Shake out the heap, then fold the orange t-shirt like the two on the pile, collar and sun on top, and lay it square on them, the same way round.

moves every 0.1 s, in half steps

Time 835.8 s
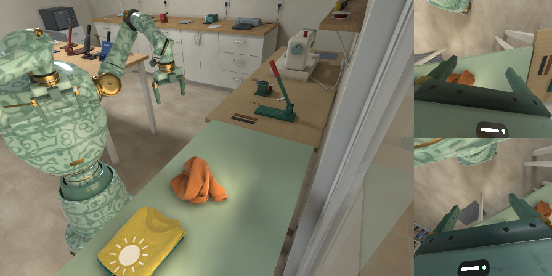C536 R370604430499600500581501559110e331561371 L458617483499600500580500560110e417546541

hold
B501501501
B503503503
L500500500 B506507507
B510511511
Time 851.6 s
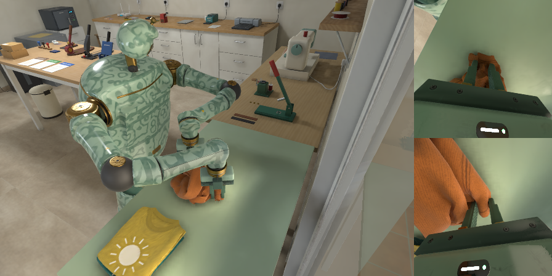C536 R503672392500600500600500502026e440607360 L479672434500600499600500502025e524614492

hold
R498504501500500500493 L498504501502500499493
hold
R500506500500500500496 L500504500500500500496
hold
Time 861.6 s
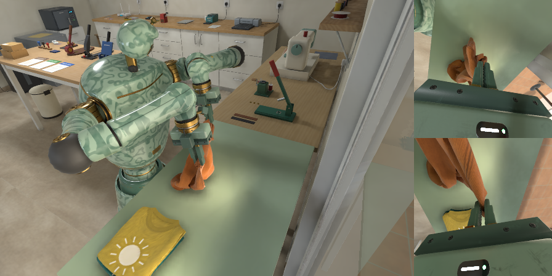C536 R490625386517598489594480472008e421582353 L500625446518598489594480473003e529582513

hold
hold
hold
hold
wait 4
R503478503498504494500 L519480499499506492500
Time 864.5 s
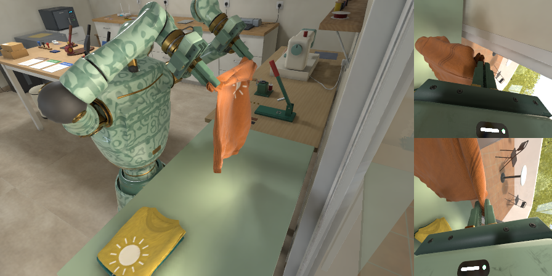C536 R504561389566564461555423468008e420557365 L535562440566564461554423467003e523567517

R510436498489500483500 L512436497490500480500
R506460498493500488500 L508458499493500488500
hold
R500498500
hold
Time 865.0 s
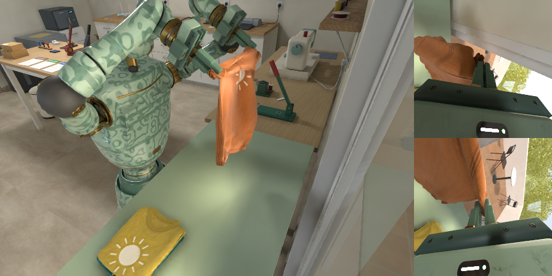C536 R506555388571557458549418471008e420554367 L536555440571557458549418470003e523566515

hold
hold
hold
hold
hold
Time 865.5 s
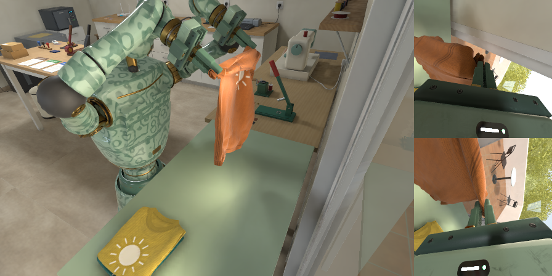C536 R506555388571557458549418471008e420554367 L536555440571557458549418470003e523566515

hold
hold
hold
hold
hold
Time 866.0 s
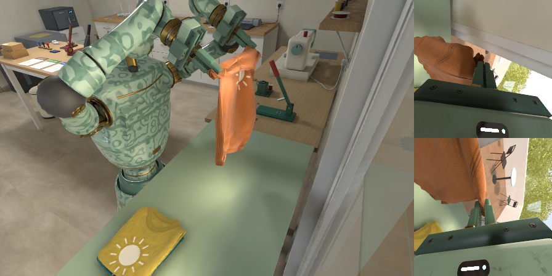C536 R506555388571557458549418471008e420554367 L536555440571557458549418470003e523566515

hold
hold
hold
hold
hold
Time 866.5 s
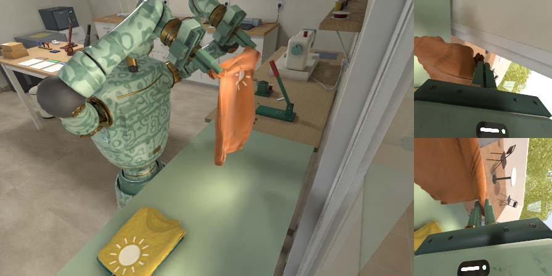C536 R506555388571557458549418471008e420554367 L536555440571557458549418470003e523566515

hold
R461426522 L461426522e462432518
R430366539 L428366540e425384528
R433392538 L431390539
R479474513 L479470513
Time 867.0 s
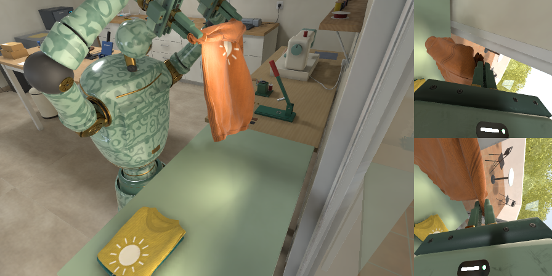C536 R495535395571557458549418471008e414544375 L525536446571557458549418470003e512550519

R549574472 L550574473
R580634452 L581632454
R552600468 L553598470
R505518496 L506518498
R453422528 L451422528e467448505
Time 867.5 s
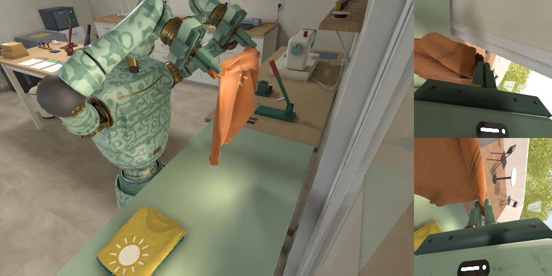C536 R505552389570557458549418471008e419554368 L535552440570557458549418470003e521563518

R427370543 L427368543e437408508
R444402531 L444402531
R486476508 L486476508
R543574474 L546572475
R575630457e542574444 L576630458
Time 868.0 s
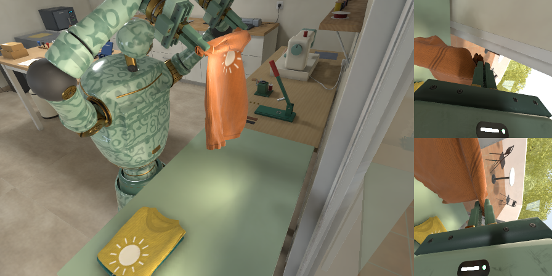C536 R501546391570557458549418471008e415547372 L532546442571557458549418470003e516555518

R554598469 L554598469
R514532492 L514532492
hold
hold
hold
